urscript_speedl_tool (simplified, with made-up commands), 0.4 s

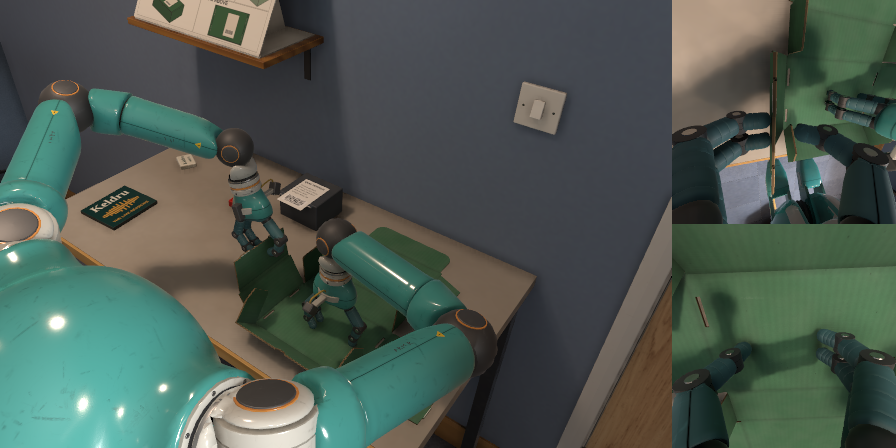R 13 852 771, 0 100 2, -80 -1 60, 72, tips 0 -45 145, 12 44 147, -12 44 147. L -126 755 884, 22 96 -16, 76 -27 -59, 22, tips 0 19 129, 12 -21 130, -12 -20 129. Base. Camera 871, 1 61 79, 100 -2 0

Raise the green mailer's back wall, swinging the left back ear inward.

right: speedl(in_tool([0.000, 0.000, 0.000, 0.00, 0.00, 0.00]), a=5)
right: rq_move(107)
right: set_thumb([0.000, 0.000, 0.000])
right: set_index([0.000, 0.000, 0.000])
right: set_middle([0.000, 0.000, 0.000])
left: speedl(in_tool([0.153, 0.053, -0.052, 0.27, 0.00, 0.00]), a=5)
left: rq_move(205)
left: set_thumb([0.000, 0.000, 0.000])
left: set_index([0.000, -0.001, 0.002])
left: set_middle([0.000, 0.003, 0.001])
set_base([0.000, 0.000, 0.000])
